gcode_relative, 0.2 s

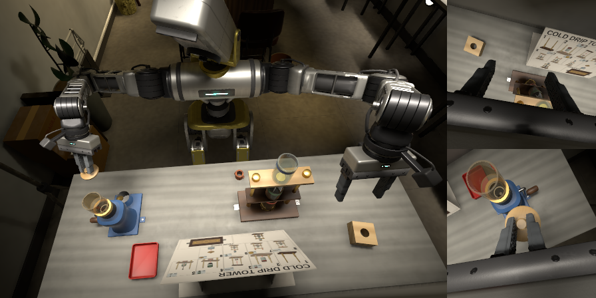R 301 -440 1055, 49 -12 -87, -23 -97 0, 16. L 486 309 1224, 35 1 -94, 3 -100 0, 78. Base. Camera 642 6 1705, -52 1 -86, 5 100 -2

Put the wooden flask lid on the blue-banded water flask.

T1 G91 G1 X10.8 Y38.6 Z29.8 A0.1 B0.0 C5.9 S0.0
